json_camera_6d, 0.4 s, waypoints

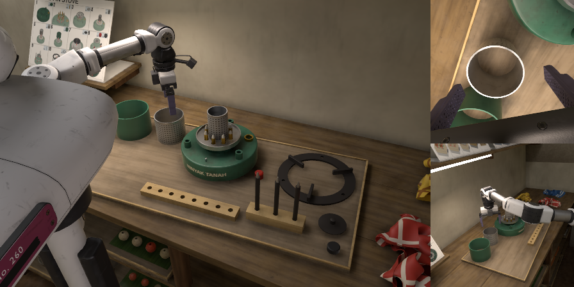R -148 -135 1238, 5 81 59, 25 56 -79, 110. Base. Camera 779, -5 -80 -60
{"arm": {"position": [-0.148, -0.135, 1.238], "rotation": [0.967, -0.185, 0.174, 0.250, 0.561, -0.789], "gripper": 0.110}, "base": [0.000, 0.000, 0.000]}

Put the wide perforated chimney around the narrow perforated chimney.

{"arm": {"position": [-0.159, -0.118, 1.263], "rotation": [0.969, -0.180, 0.167, 0.241, 0.566, -0.788], "gripper": 0.110}, "base": [0.000, 0.000, 0.000]}
